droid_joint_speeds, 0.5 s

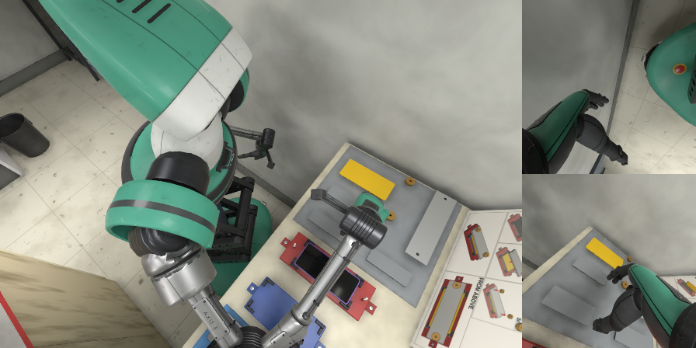R joints 58 45 -42 119 71 -79 0, 462 -77 936, -1 0 -100, 53 85 0, 82, tips 15 -2 124, 23 95 126, 6 95 125, -10 40 66, -21 39 60. L joints -34 9 5 121 -7 -98 24, 96 308 605, -80 -2 -60, -51 -51 69, 96, tips 15 12 123, 21 -106 124, 4 -106 125, -13 -107 122, -28 -104 102. Torso joints 211. Base. Camera 275 -340 1574, -10 50 -86, 99 13 -4

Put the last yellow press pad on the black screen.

[0.31, -0.72, -0.33, -0.62, -0.34, 0.01, 0.11, 0.14, 0.000, 0.000, 0.000, 0.000, 0.000, 0.000, 0.000, 0.000, 0.000, 0.000, 0.000, 0.000, 0.000, 0.000, 0.000, 0.00, 0.00, 0.00, 0.00, 0.00, 0.00, 0.00, 0.00, 0.000, 0.000, 0.000, 0.000, 0.000, 0.000, 0.000, 0.000, 0.000, 0.000, 0.000, 0.000, 0.000, 0.000, 0.000, 0.000, 0.000, 0.000, 0.000]
